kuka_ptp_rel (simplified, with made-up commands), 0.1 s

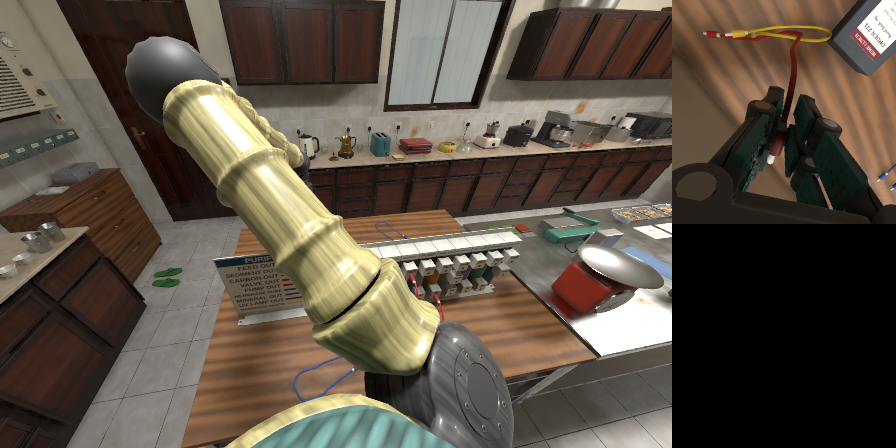R joints 125 -1 -50 98 52 -54 111, 668 -611 315, 0 0 -100, -3 -100 0, 13. Torso joints 825. Base. Head -54 36. Camera 102 -71 845, 48 -65 -59, -81 -59 0

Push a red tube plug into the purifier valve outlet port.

PTP_REL {A1 1.29, A2 -0.46, A3 -0.82, A4 0.06, A5 -0.99, A6 -1.14, A7 -0.15}
GRIP(0.0)
SET_torso({t1 -1.7})
